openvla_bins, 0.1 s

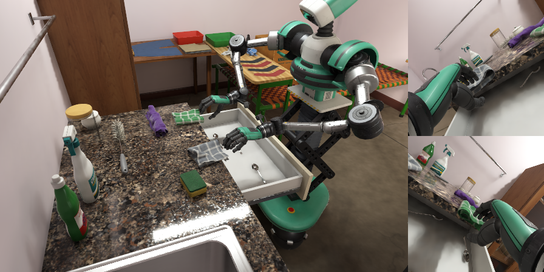R 14 -111 1347, -64 73 23, -69 -42 -60, 47, tips 15 16 124, 21 78 126, 4 78 126, -13 78 122, -28 80 109. L 113 47 1115, -64 73 23, 70 42 58, 47, tips 15 -16 124, 21 -78 125, 4 -78 125, -13 -79 121, -28 -80 109. Base. Camera 826, -1 -82 -57

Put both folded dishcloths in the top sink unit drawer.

126 128 127 127 127 131 138 128 130 128 128 126 128 128 126 128 128 125 128 127 127 128 127 128 128 127 127 130 140 128 126 128 128 130 128 128 130 128 128 131 128 128 130 128 128 128 128
